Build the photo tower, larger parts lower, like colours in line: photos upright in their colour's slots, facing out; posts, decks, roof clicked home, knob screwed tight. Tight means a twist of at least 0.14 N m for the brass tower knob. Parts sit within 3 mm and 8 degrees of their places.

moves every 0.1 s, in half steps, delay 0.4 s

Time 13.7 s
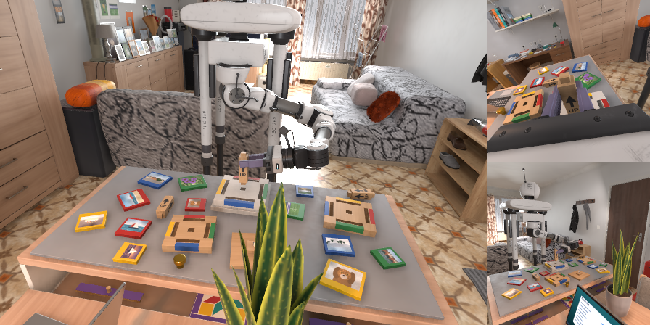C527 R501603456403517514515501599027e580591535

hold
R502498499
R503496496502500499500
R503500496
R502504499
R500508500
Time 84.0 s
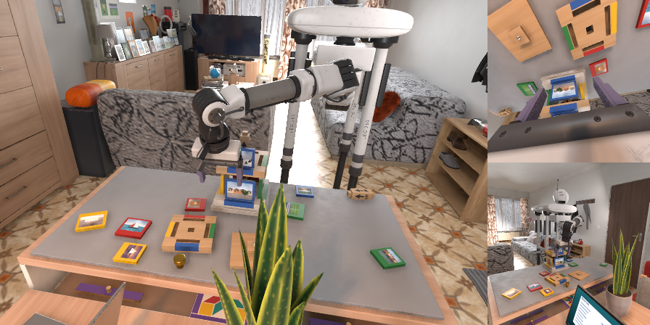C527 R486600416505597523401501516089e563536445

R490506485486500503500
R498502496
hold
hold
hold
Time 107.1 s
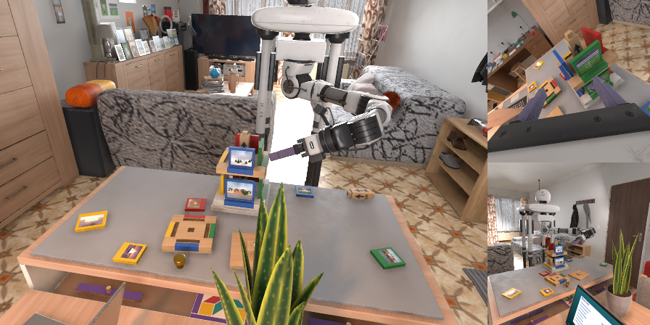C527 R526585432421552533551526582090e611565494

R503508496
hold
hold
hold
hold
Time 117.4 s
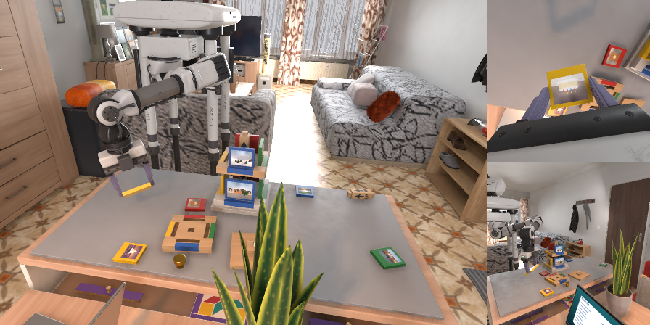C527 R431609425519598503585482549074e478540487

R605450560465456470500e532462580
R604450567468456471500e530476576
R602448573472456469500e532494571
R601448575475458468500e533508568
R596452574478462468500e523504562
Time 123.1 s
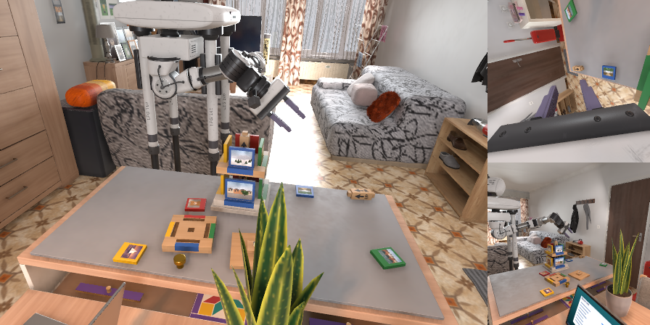C527 R542569448576564493436576497043e511545540

R595572527450458498500
R595572527450460498500
R596574524450460498500e499550503
R596576520451460495500e498532492
R595576516451462495500e497524486
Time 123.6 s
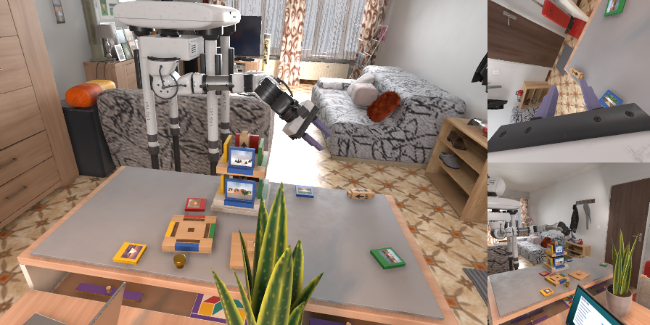C527 R568585455578562495448560439043e514563547

R590576512449462496500e498512477
R574572506455468495500e498502472
R547564501467476496500e495510476
R523552498479486499500e496506482
R508540498e497502490
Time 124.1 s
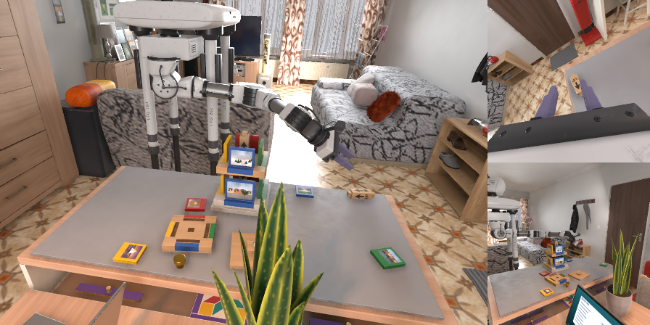C527 R593605460581559497479524405043e513575546

R502524499e500498496
hold
R499502498
hold
hold
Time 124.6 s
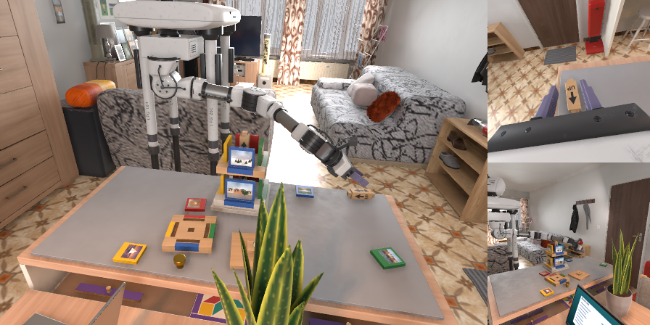C527 R605620461582557498498499400043e513577541

R500514500
R502528499
R502540499
R500540500
R497538499
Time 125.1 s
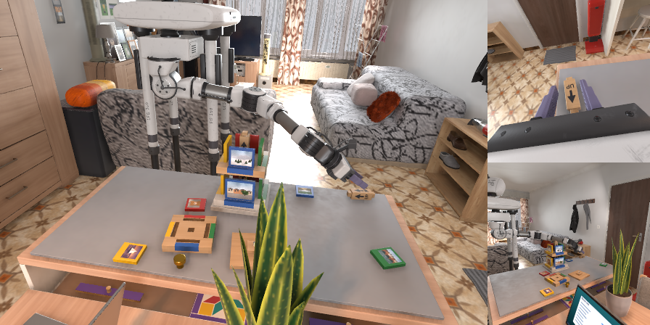C527 R605622461582557498498499400043e513577541

R499532498e496506495
R500522500e499496494
R500512500499500498460e499492498
R500506500500500500460e498494501
R500502500500500500460
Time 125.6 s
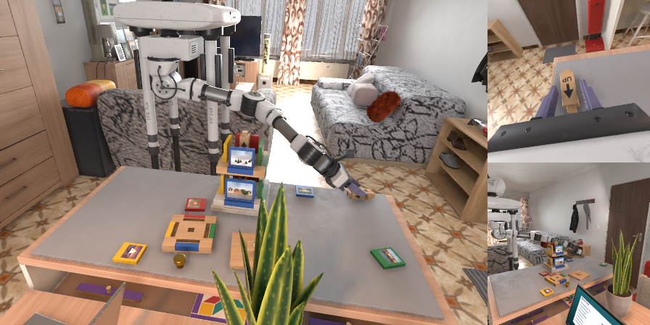C527 R605631461582557498498499400043e512581539

hold
R500500500500500500471
hold
R500496500
R500480500
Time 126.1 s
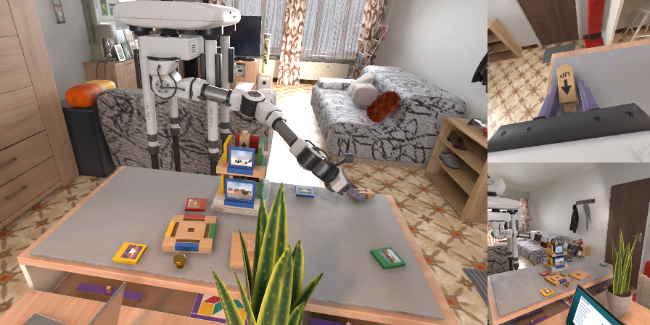C527 R605634461582557498498499400029e512580538

R498460501501500502500
R488436508507500505500
R476416514515500513500
R454404507523498520500
R432400493530494525500
R413402478534492528500
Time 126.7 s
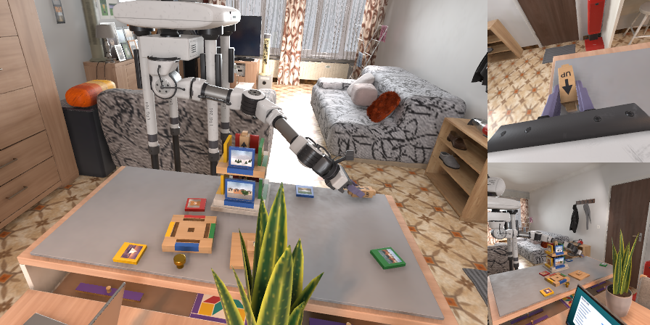C527 R605630461582557498498499400027e512578539

R405408469531492527500
R399416462527490527500
R396422455524488526500
R391428450519488526500
R387434446517488525500
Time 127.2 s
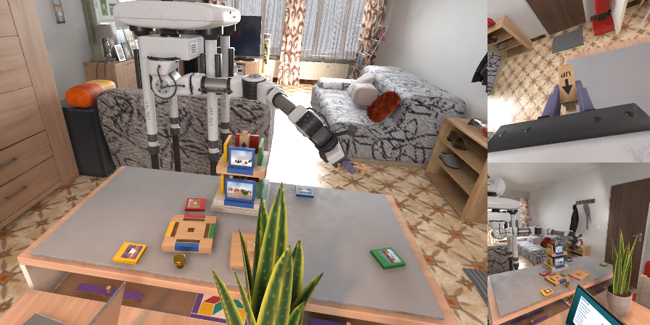C527 R591607461571569513499520402027e512562535

R383442443514486524500e445458409
R381448442512486525500e435452407
R383456441508486525500e431464413
R385466442504486527500e426468416
R391476444501488526500e420466423
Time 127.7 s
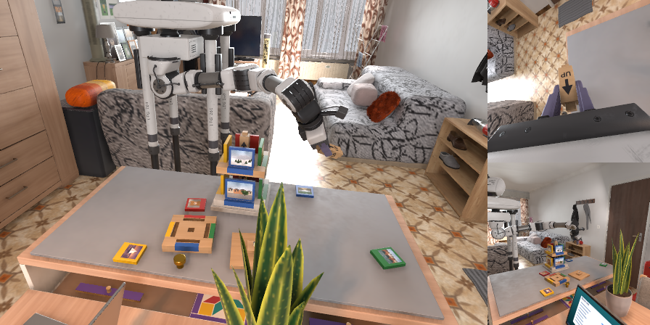C527 R564587450552579533500539408027e504550515

R397480448500488522500e419470430
R408488453496488520500e427484442
R417496458494490521500e433494448
R418502460493490521500e438502455
R410506457491490522500e453502467
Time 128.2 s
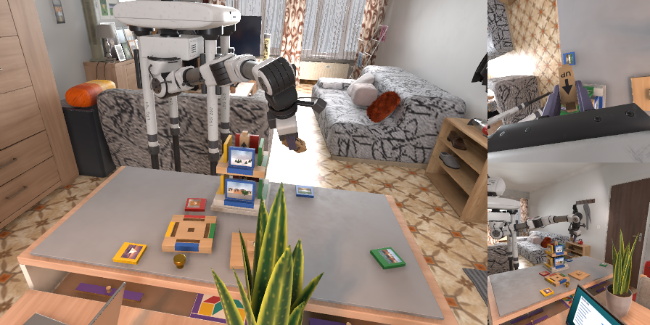C527 R533577435528586543501545411027e485540493

R401518452487490528500e470504479
R392532448484488535500e489506492
R391548449480488536500e522496514
R393560454478490537500e550496534
R400570460475492539500e567506547
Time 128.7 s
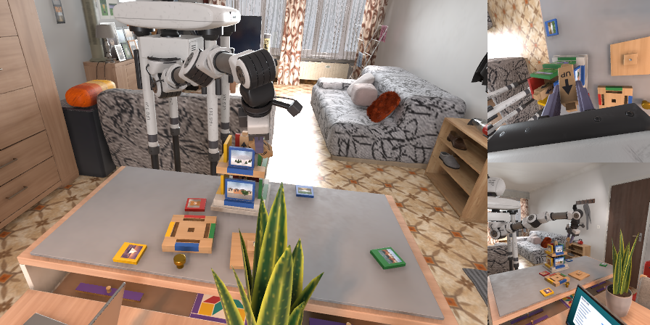C527 R510575424507591540501541409027e468538481

R407580465471492541500
R421594474469494542500
R433602486469496542500
R454596493473496535500
R476580496480498528500
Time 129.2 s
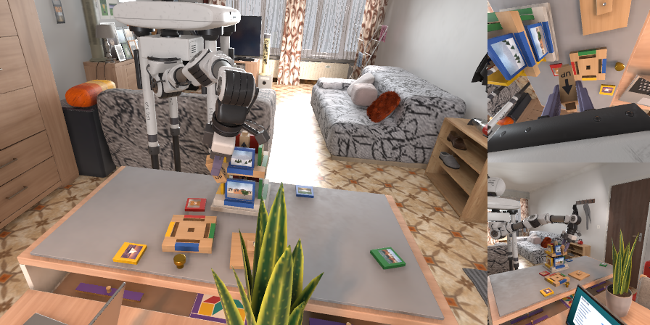C527 R482588411475594524499525403027e474538485

R490558498488500517500
R496540500
R498522501
R501508502
hold
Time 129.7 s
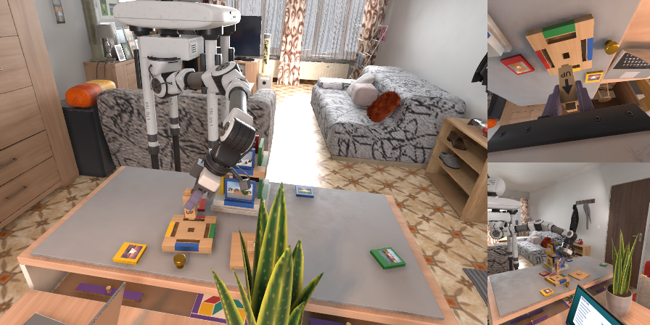C527 R467611408445583502498502400027e490549495

hold
R502502499499500498500
R502504499
R503506501
R503508501
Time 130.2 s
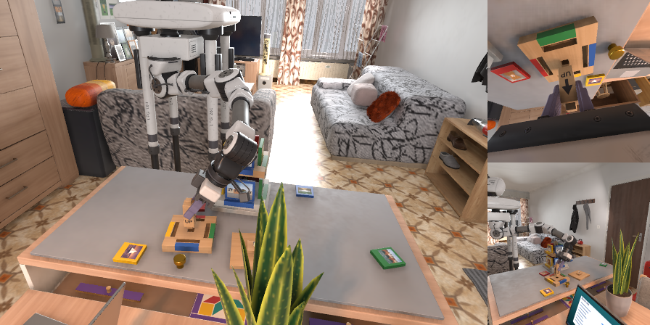C527 R467617408443582501498499400027e491553496

R500510500
R499512498
R500512500
R500514500
R500516500
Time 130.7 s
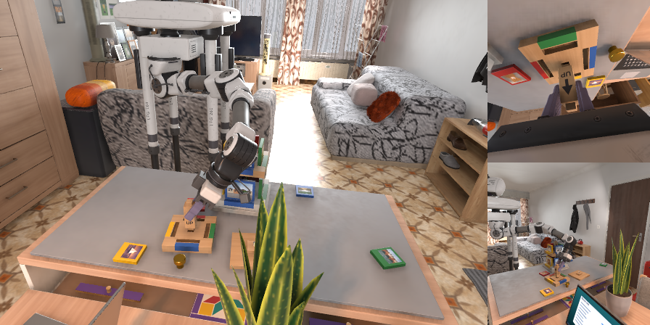C527 R467618408443582500498499400027e492553496

R500516500
R500516500
R500520500
hold
hold
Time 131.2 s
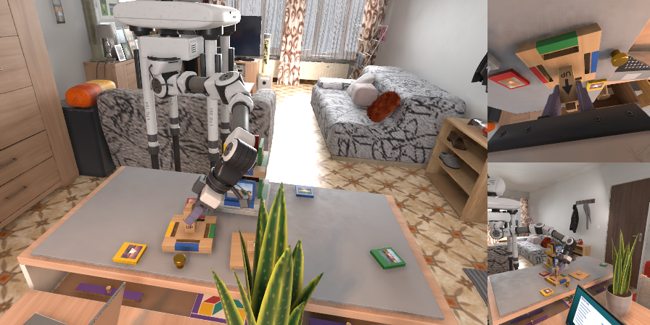C527 R467622407443582500498499400027e492555495

R500510500
R500498500500500500500
R500482500
R504460500497500499500
R516430501492502502500
R531408500486502503500
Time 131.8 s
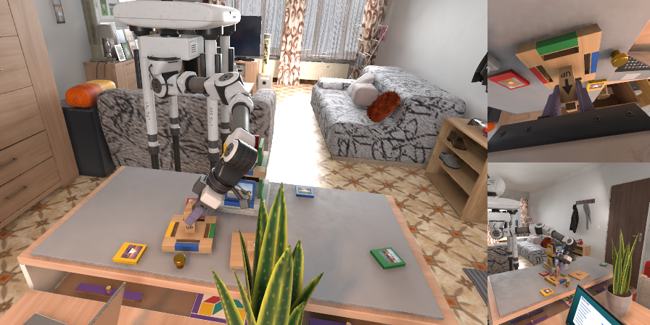C527 R467622407443582500498499400027e491556495

R548392503480504505500
R558382510478506504500
R561376519478506504500
R556376528482506504500
R552380539488504503500
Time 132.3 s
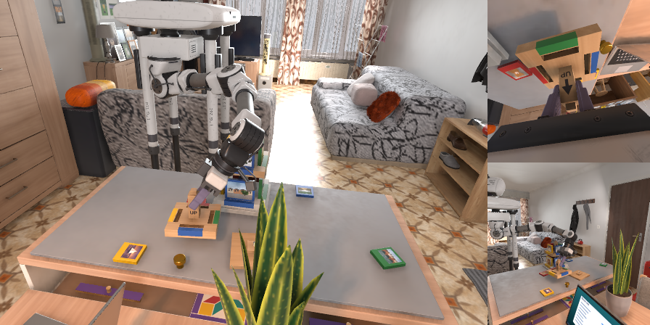C527 R471607407442581495497492400027e493550498

R549384550492504502500
R548390566497506499500e500446542
R546398580504506498500e499450545
R542414595510506497500e510472548
R539432608515506495500e524498555
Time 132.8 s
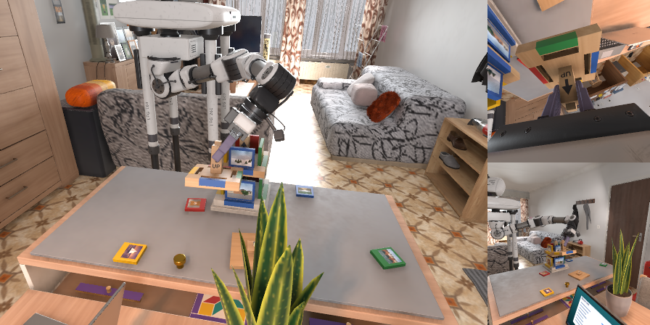C527 R486575415439578486493476403027e497539509

R538460619522506494500e532516560
R534486621526506494500e529514564
R524516595524504495500
R513534558519502498500
R504542527511502499500
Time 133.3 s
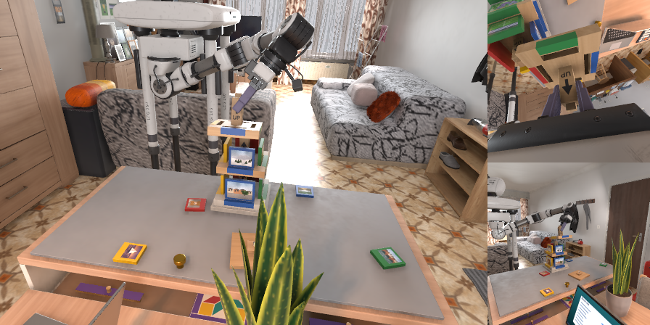C527 R497553438442581494487483402027e500530521

R502534508e503504510
R501518502
hold
hold
hold
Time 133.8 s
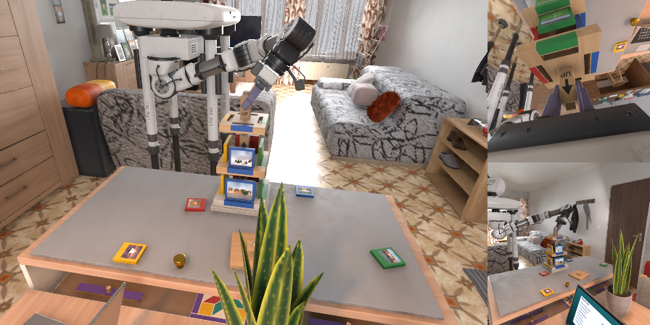C527 R502558456444583508483499401027e505533533

R499500498
R498502496
R498506496
R499506498
R501508502501500502500
R501508502
R500512500
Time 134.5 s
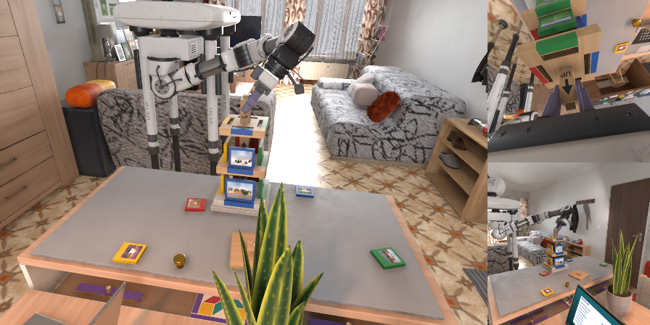C527 R502560455444583508484499401027e505533534

R500512500
R500516500
R500516500
R500514500
R500516500
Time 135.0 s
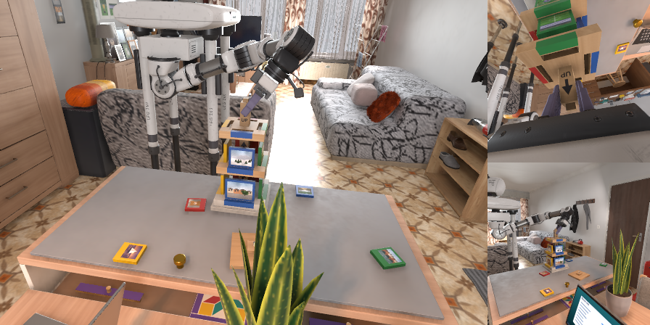C527 R502563455444582509484499401027e506534534

hold
R499518498
hold
hold
hold
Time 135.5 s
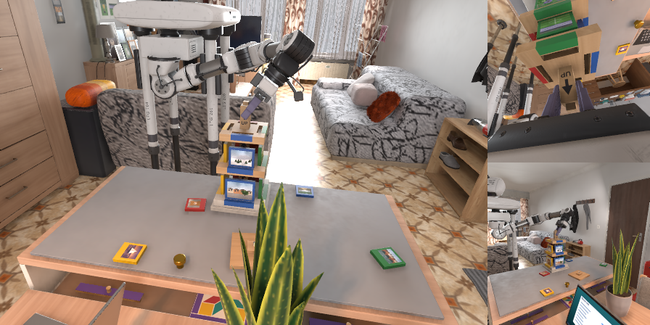C527 R502565456444582508483499401027e506535534

hold
hold
R499506498
R499498498
R498496501
R498496501
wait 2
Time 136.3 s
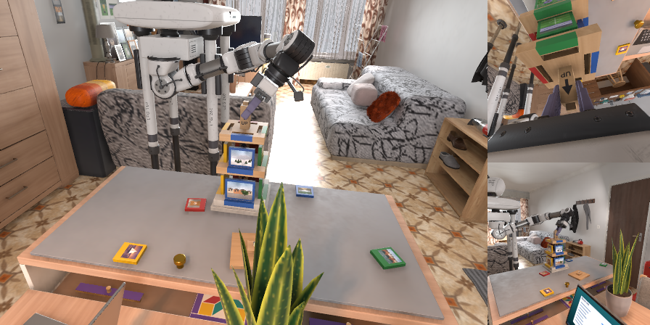C527 R502565455444582509484499401027e506535534

R500496500500500500517
hold
hold
hold
hold
R500502500
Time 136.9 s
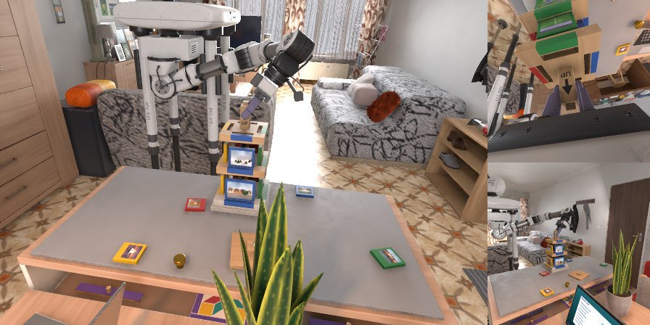C527 R502565455444582509483499401027e506535534

R504494500
R511476499
R522456496496500497500
R537448493491500491500
R549464474481500478530e491488486
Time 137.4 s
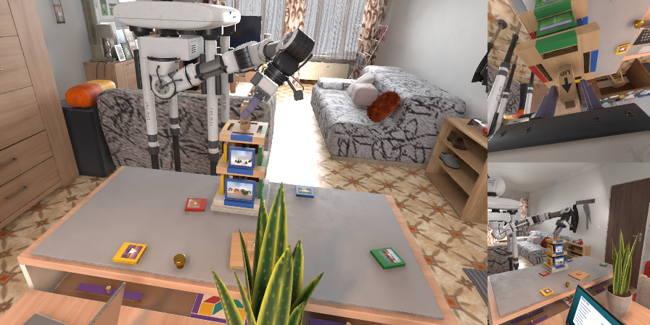C527 R502564455444582509483499401044e506534534

R560492440467498465500e497498488
R545522409467496460500e497508479
R510542388476496465500
R471552381488498475500
R449560385497498484500
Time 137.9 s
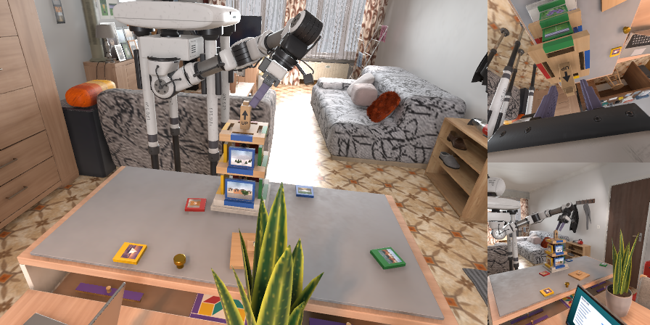C527 R509554453450587502483493402044e503531530

R437566393504496489500
R429570403508496494500
R424574412512498497500
R422580422514498497500
R425582432515498499500
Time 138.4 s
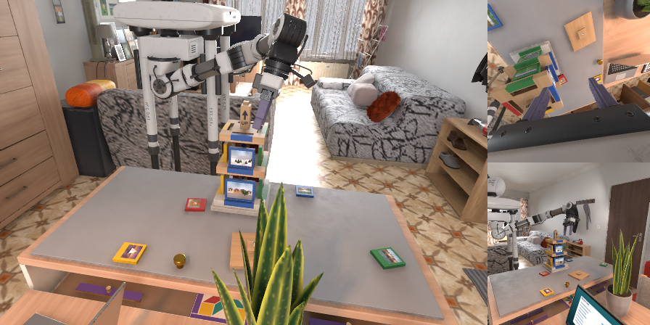C527 R509564426474595486482481404074e500534518

R431582445513498500500
R443572461512500501500
R459556475509500500500
R475536485
hold
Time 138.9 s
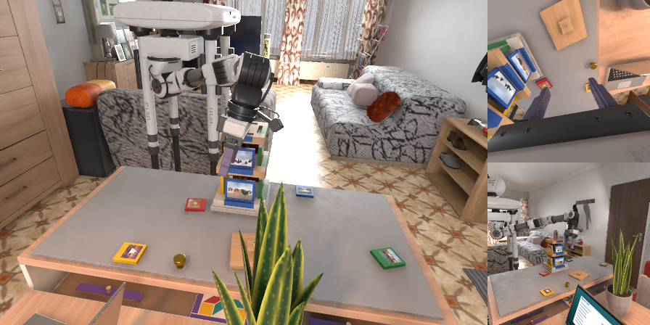C527 R490584404477597496484492402074e487542494

R497502499500500500500
hold
hold
B501498500
B503493500
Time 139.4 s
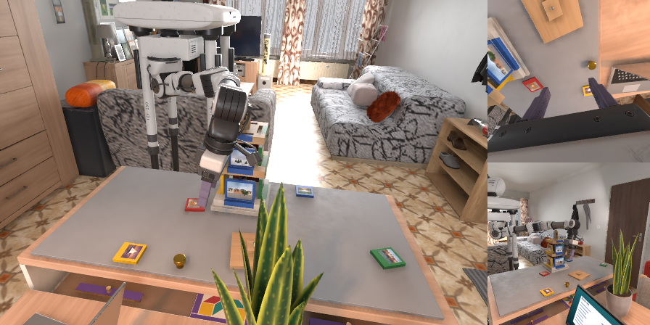C527 R480596398476597502484499401074e480549486

R500500500 B506485501
B510476502
B513469502
B515464502
B516462502
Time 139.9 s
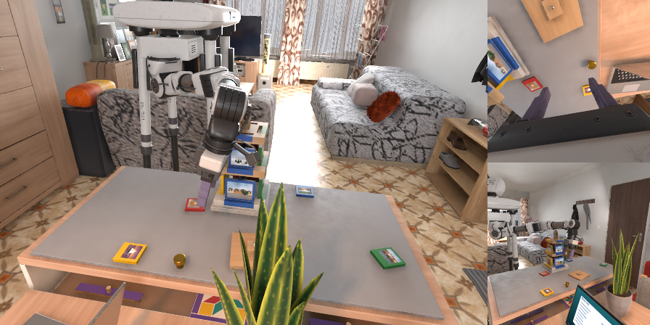C527 R479596398476597502484499401074e479549485

B516461503
B516461503
B515463502
B513467502
B511474501
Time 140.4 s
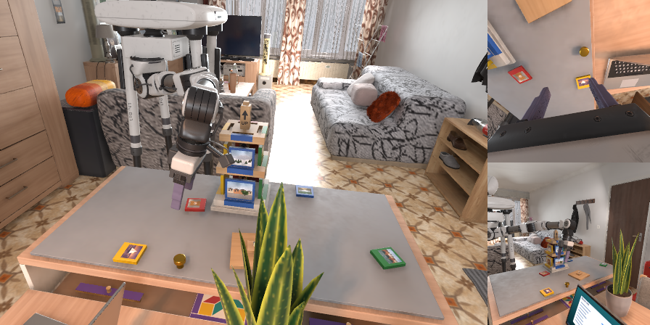C527 R464596394476597502485499401074e463549482

B508481501
B505489501
hold
hold
hold
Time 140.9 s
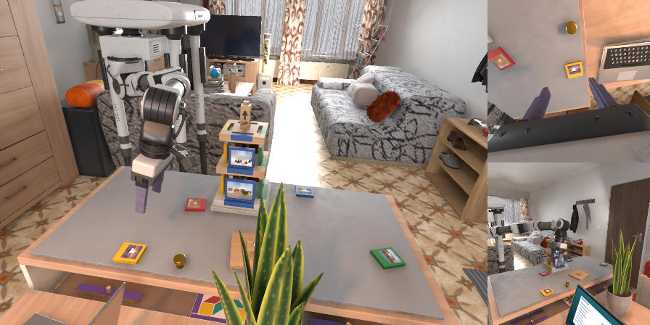C527 R446596391476597502486499401074e445549478

hold
hold
hold
hold
R490518498
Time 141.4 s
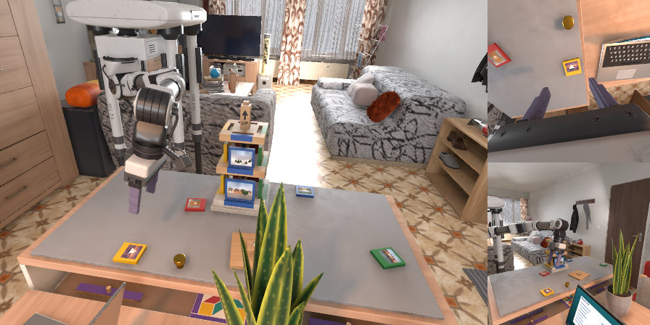C527 R444596390476597502486499401074e442549477

R478542495
R463572493501500502500
R457590494
R460592495
R471578496
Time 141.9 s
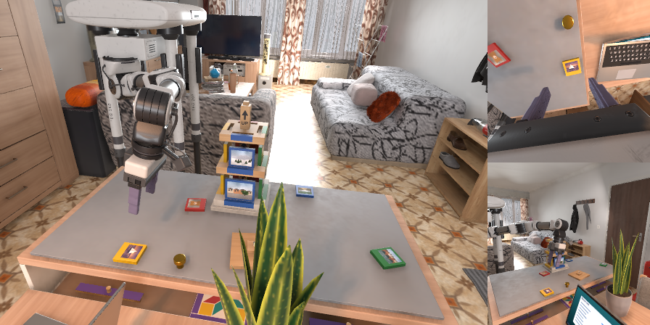C527 R443597390476597502486499401074e443550477

R486558498
R496540500
R500520500
hold
hold
